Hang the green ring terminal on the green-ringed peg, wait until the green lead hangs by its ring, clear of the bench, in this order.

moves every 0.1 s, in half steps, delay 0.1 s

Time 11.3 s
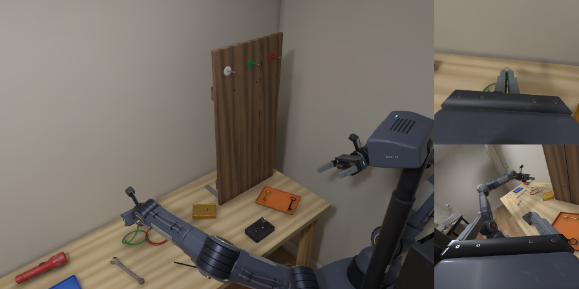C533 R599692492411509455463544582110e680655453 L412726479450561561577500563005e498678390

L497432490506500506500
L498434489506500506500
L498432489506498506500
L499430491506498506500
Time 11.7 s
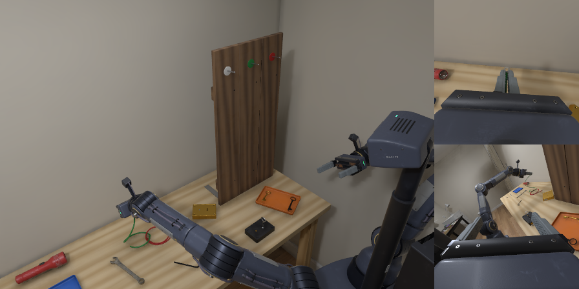C533 R599692492411509455463544582110e680655453 L410710477447557563577501563005e500676388

L499432491506500506500
L500432493506500506500
L502430492506500506500
L503430494506498506500
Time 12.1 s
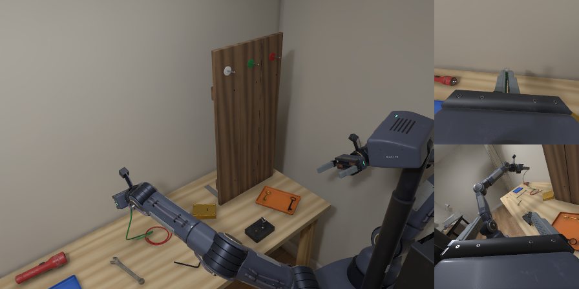C533 R599692492411509455463544582110e680655453 L410696475445552565577502564005e503674388

L503432494506498506500
L504432495507500508500
L503432494507500508500
L503432494506498506500
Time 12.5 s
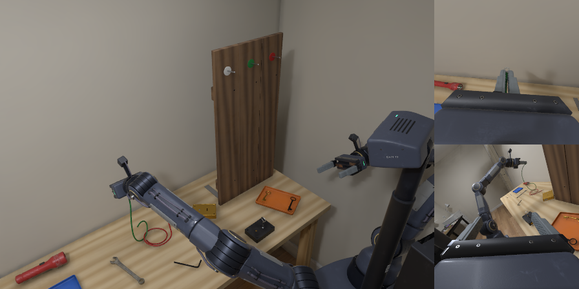C533 R599692492411509455463544582110e680655453 L410684474442548566576502565005e505672388

L506430494506498506500
L506430494507500508500
L503430494507500508500
L503430494506500506500
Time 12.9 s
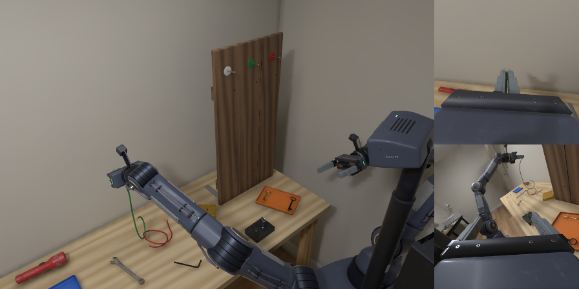C533 R599692492411509455463544582110e680655453 L411668473440541568576503565005e506671390

L503432494506498506500
L505432492506498506500
L504444495506500506500
L504456495503500505500
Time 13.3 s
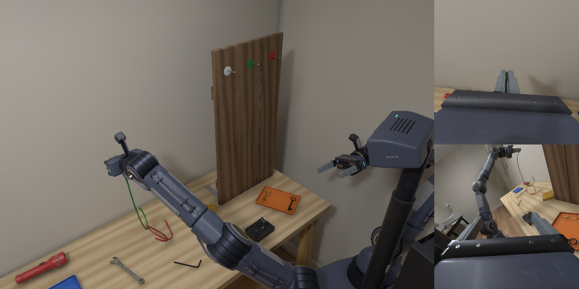C533 R599692492411509455463544582110e680655453 L411654472438536569575503566005e505671393

L502474496502500503500
hold
hold
hold
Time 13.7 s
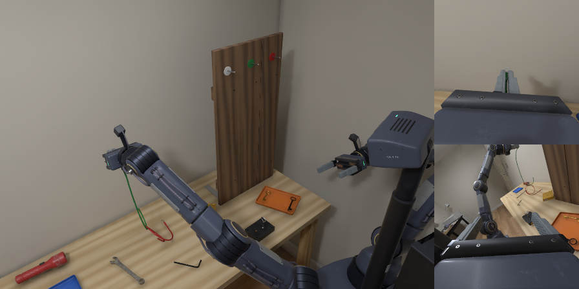C533 R599692492411509455463544582110e680655453 L411649472437533570575504566005e504671395

hold
hold
hold
hold
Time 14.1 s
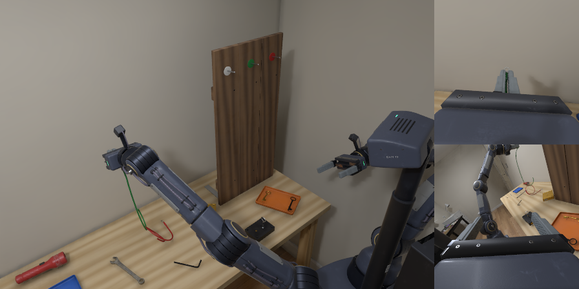C533 R599692492411509455463544582110e680655453 L411649472437533570575504566005e504671395

hold
hold
hold
hold
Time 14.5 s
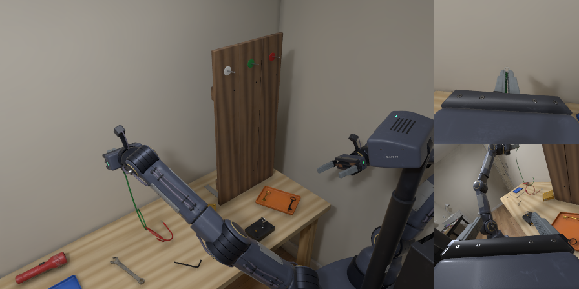C533 R599692492411509455463544582110e680655453 L411649472437533570575504566005e504671395

L505496501 B500502500
L510496501 B500504500
L513498502 B501506500
L517498501 B501508500
L520498507 B501510500
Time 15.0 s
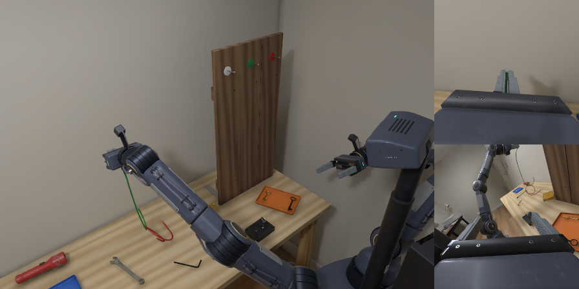C533 R598692491411509455463544582110e679655452 L411649471437533570575504566005e504670394

L525496506 B501511500
L527498507 B502513500
L531498509 B502514500
L528500509 B502515500
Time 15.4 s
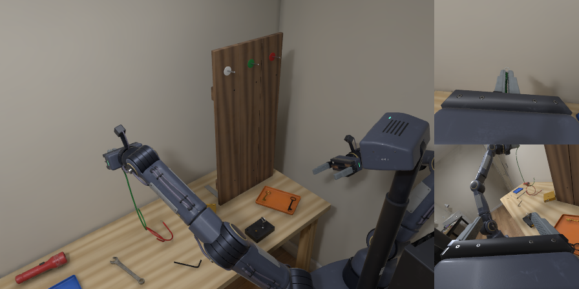C533 R594692490411509455463544582110e675655450 L411648472437533570575504566005e503667390

L531498509 B502516500
L534496510 B502516500
L534496510 B502516500
L531498509 B502516500
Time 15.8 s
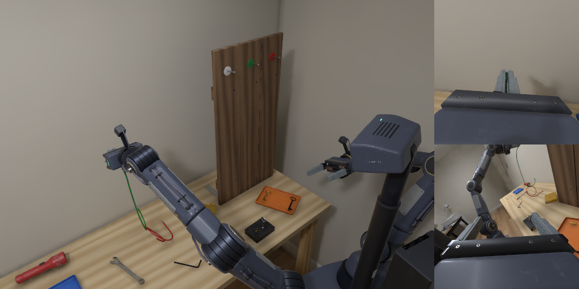C533 R588692488411509455463544582110e669655448 L411649472437533570575504566005e502664386

L531498509 B501516500
L527500507 B501515500
L529496506 B501514500
L525498506 B502512500
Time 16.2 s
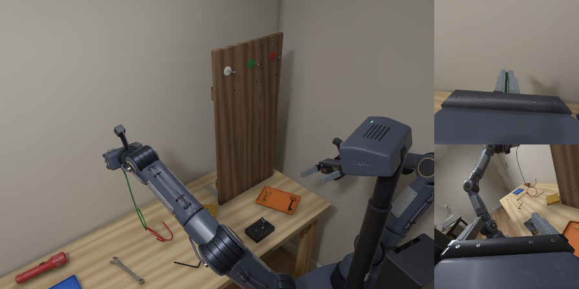C533 R581692485411509455463544582110e662655446 L411649472437533570575504566005e501661382

L523498507 B502510500
L517498506 B501508500
L516496504 B500507500
L512496500 B500505500
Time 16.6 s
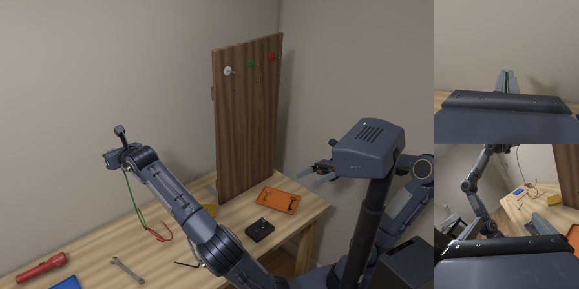C533 R577692484411509455463544582110e658655444 L411649472437533570575504566005e500660381

hold
hold
hold
L502498499
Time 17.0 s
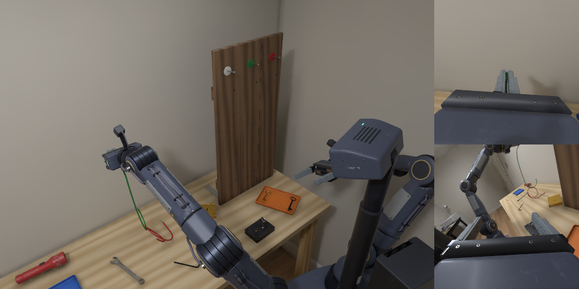C533 R576692483411509455463544582110e657655444 L411649471437533570575504566005e500659380

hold
hold
hold
hold
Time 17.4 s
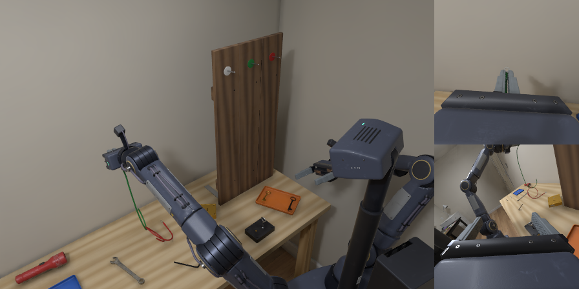C533 R576692483411509455463544582110e657655444 L411649472437533570575504566005e500659380

R480504493503502498500
R456508489505504497500
R432514482508506493500
R416518480509508492500
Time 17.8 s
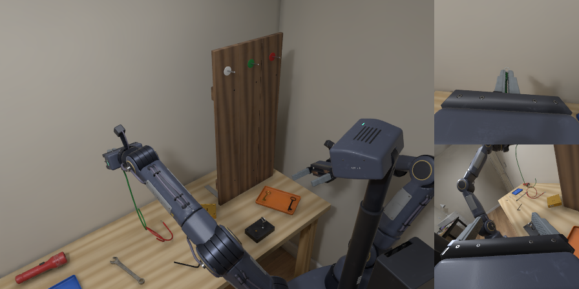C533 R572693482411511456465543583110e657655444 L411649472437533570575504566005e500659380

R402522476513510490500
R395522476513510490500
R391522474513512490500
R391522474513512490500
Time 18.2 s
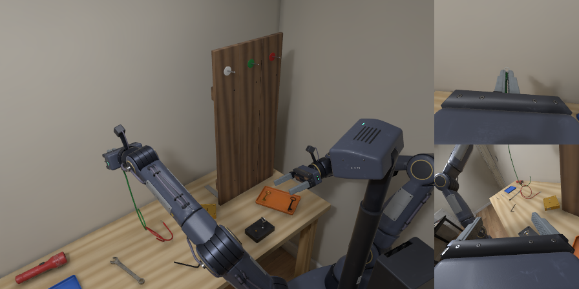C533 R552698478409520463472538588110e655655448 L411649472437533570575504566005e500659380

R394522474513512490500
R395522476513510490460
R392522475513512490460
R392522475513512490460
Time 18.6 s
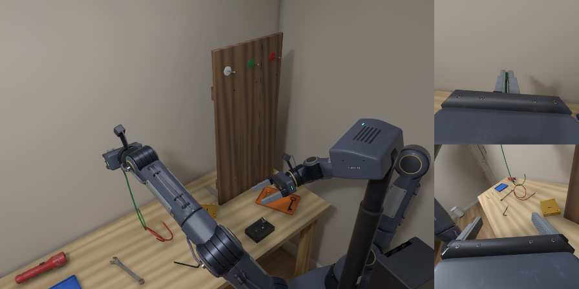C533 R529703473409530472482532593110e647654457 L411649472437533570575504566006e500659380

R394522474513512490500
R395522476513510490460
R391520474514510489460
R393520477513512490465
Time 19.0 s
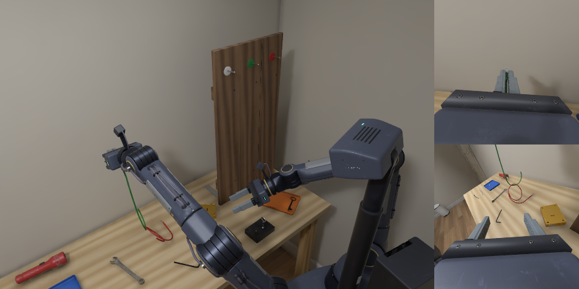C533 R509707468410538481490525596076e629654465 L411649472437533570575504566006e500659380

R392520475513512490500
R393522477513512490500
R394524479513510490500
R396528480513510490500
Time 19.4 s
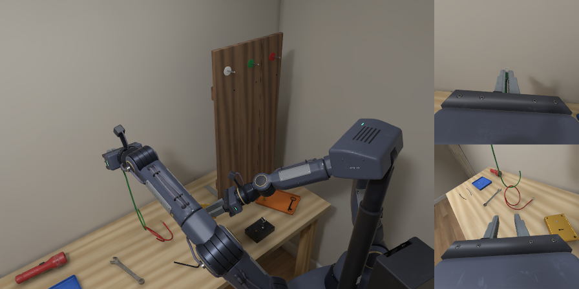C533 R483713463413548493500515599033e606654457 L411649472437533570575504566006e500659380

R398534484514510492500
R398540484514510492500
R412544492512510493500
R427546494510508494500
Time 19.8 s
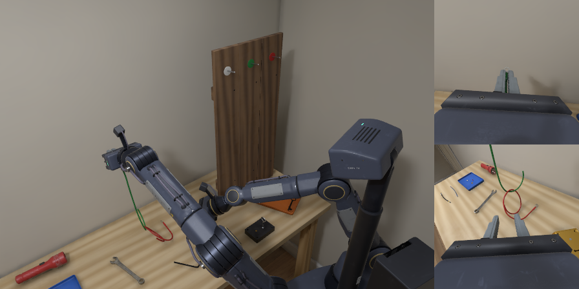C533 R464719460416554502506507600033e582662439 L411649471437533570575504566006e500659380

R449542500507506496500
R469532502503504498500
R488516503
hold
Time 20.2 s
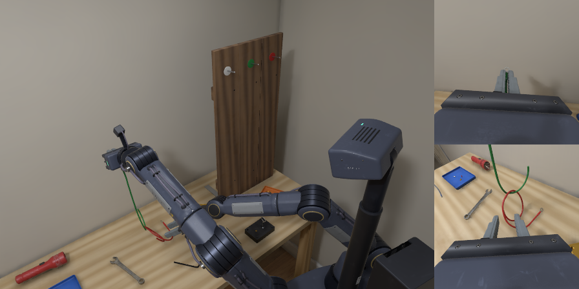C533 R449729459419558509512501599033e569673432 L411649472437533570575504566006e500659380

hold
hold
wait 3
R503496498
hold
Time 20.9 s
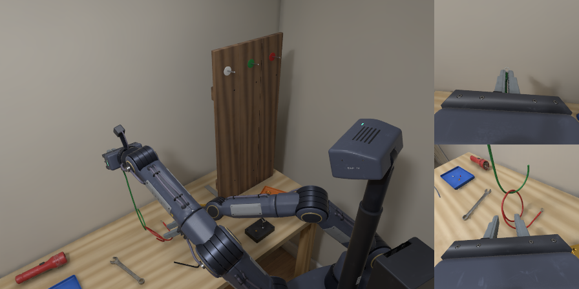C533 R448730459419557509512501599033e568673432 L411649472437533570575504566006e500659380

hold
R503498501
hold
R500500500502500499494
R492510495
R482520492
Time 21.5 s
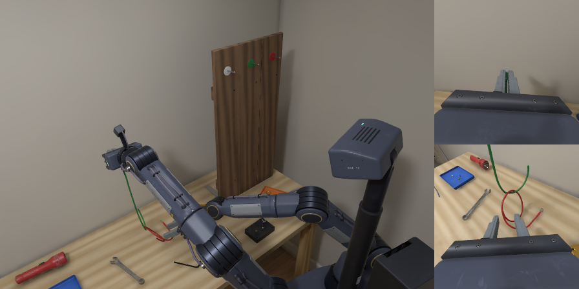C533 R448730459419558510512500599033e568673431 L411649472437533570575504566006e500659380

R474528492
R472528496
R473524497
R474520499
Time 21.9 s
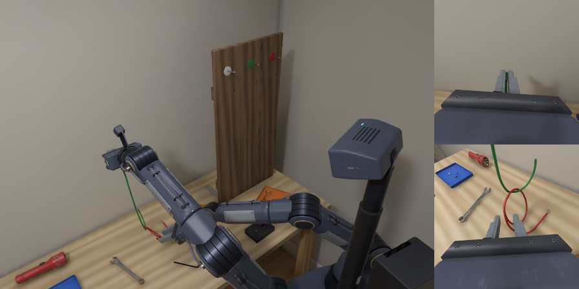C533 R443736458419558510512500599027e563679431 L411649472437533570575504566006e500659380

R477518500
R482514501
R491506501
hold
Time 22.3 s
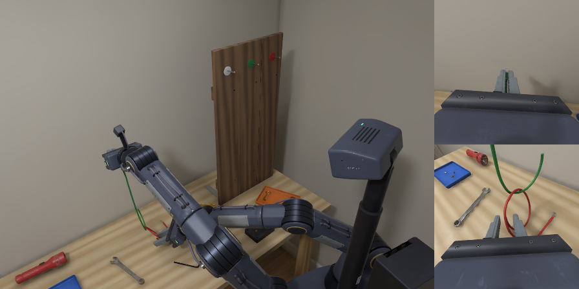C533 R438740458419558510512500599027e558685431 L411649472437533570575504566006e500659380

hold
R502498499501500502472
hold
hold
hold
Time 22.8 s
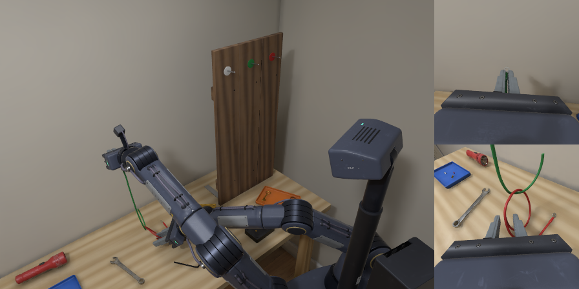C533 R437740458419557510512500599027e558685431 L411649472437533570575504566006e500659380

hold
hold
hold
hold
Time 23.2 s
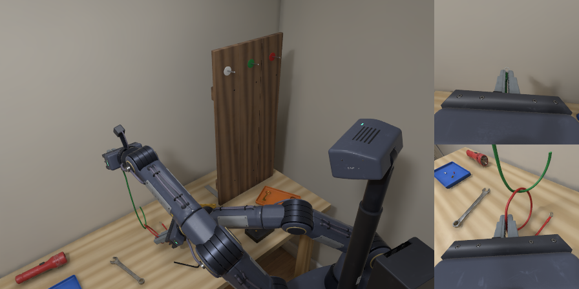C533 R437740458419557510512500599004e558685431 L411649472437533570575504566006e500659380

hold
hold
L501476495503500505500
L501454490507500508500
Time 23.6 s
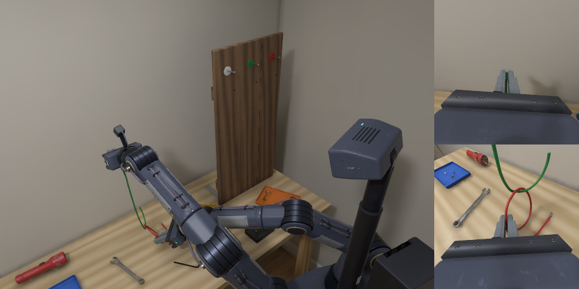C533 R437740458419557510512500599004e558685431 L411649472437533570575504566006e500659380

L502438487509500511500
L502432487510500513500
L502428487511500514500
L501428486511500514500
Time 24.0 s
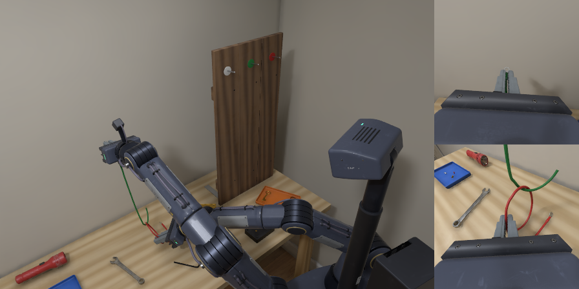C533 R437740458419557510512500599004e558685431 L410638469435525572575506566006e500659380

L501430486510500513500
L501432486510500513500
R503498501 L502430487511500514500
L502430487511500514500
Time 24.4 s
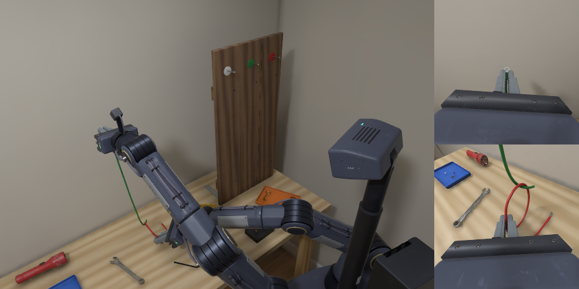C533 R437740458419557510512500599004e558685431 L410623467433514573574508566006e497660381

L501428486510500513500
L502432487508500514500
L504448491506502510500e473514521
L504464495505502509500e465520516
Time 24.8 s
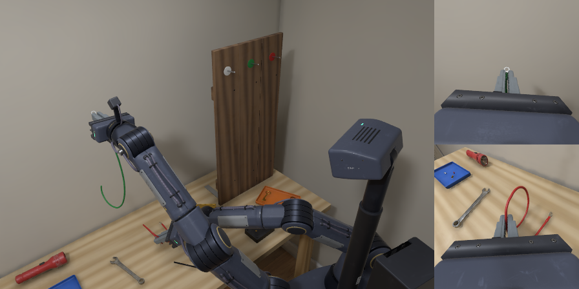C533 R437740458419557510512500599004e558685431 L410609464433502574574510567006e493662385

L504476495503500505500e455530515
L502482492505498504500e460526512
L499488491e479516508
Le493506504
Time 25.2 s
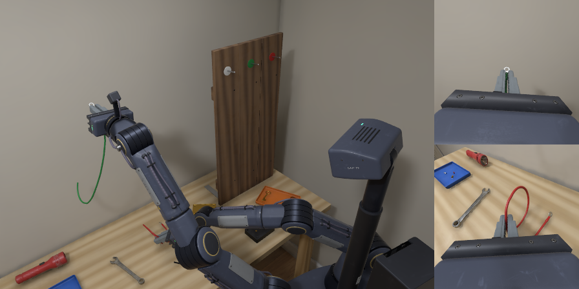C533 R437740458419557510512500599004e558685431 L410604463433497574574511567006e485667388

L504496500500500500500
hold
hold
hold
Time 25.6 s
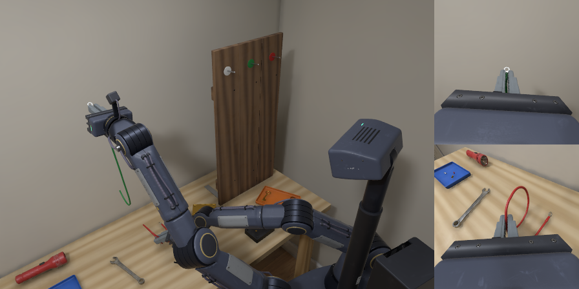C533 R437740458419557510512500599004e558685431 L409603463433497574573511567006e485668389

hold
hold
hold
hold
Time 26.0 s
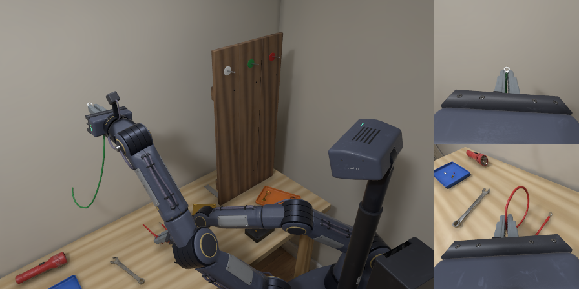C533 R437740458419557510512500599004e558685431 L409604463433497574573511567006e485668389

hold
hold
hold
hold
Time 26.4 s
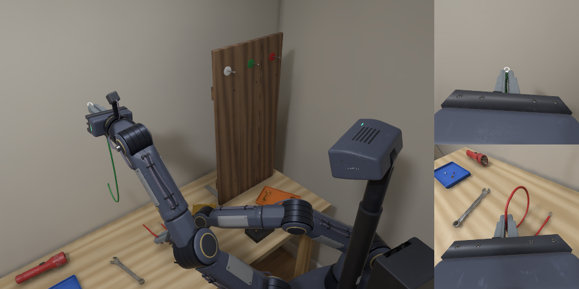C533 R437740458419557510512500599004e558685431 L409603463433497574573511567006e485668389

hold
hold
hold
hold
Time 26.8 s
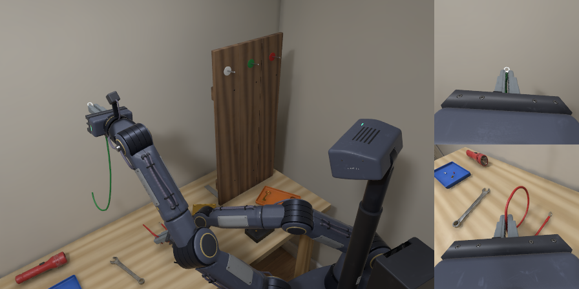C533 R437740458419557510512500599004e558685431 L409603463433497574573511567006e485668389

hold
hold
hold
hold
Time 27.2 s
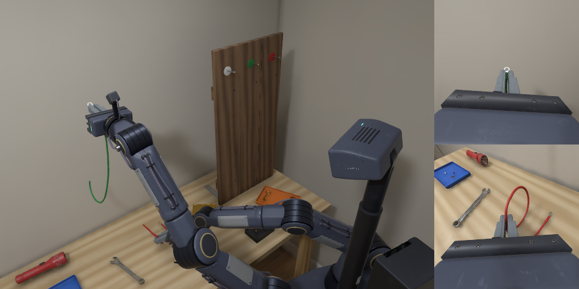C533 R437740458419557510512500599004e558685431 L409603463433497574573511567006e485668389

hold
hold
hold
hold
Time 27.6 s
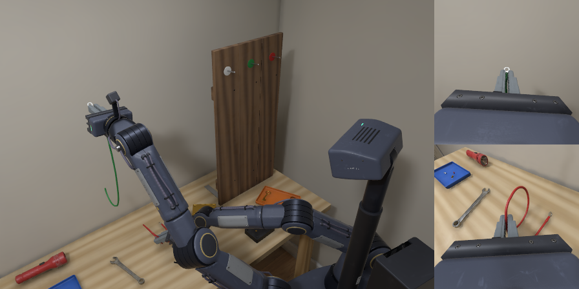C533 R437740458419557510512500599004e558685431 L409603463433497574573511567006e485668389

hold
hold
hold
hold
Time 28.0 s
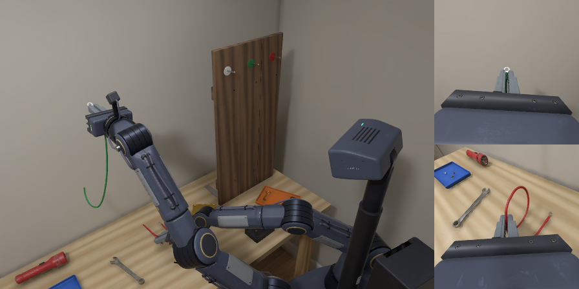C533 R437740458419557510512500599004e558685431 L409603463433497574573511567006e485668389

hold
hold
hold
hold
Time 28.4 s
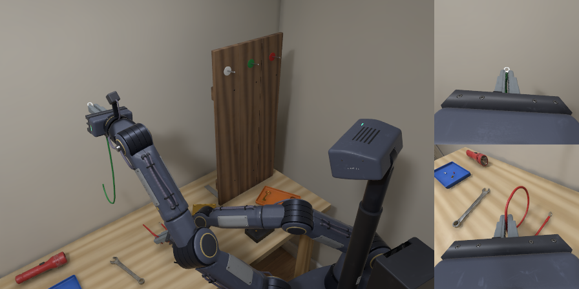C533 R437740458419557510512500599004e558685431 L409603463433497574573511567006e485668389

hold
hold
hold
hold
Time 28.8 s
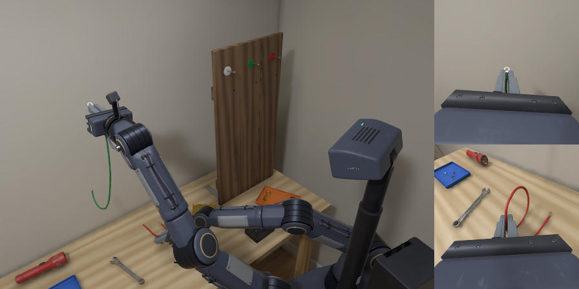C533 R437740458419557510512500599004e558685431 L409603463433497574573511567006e485668389

hold
hold
hold
hold
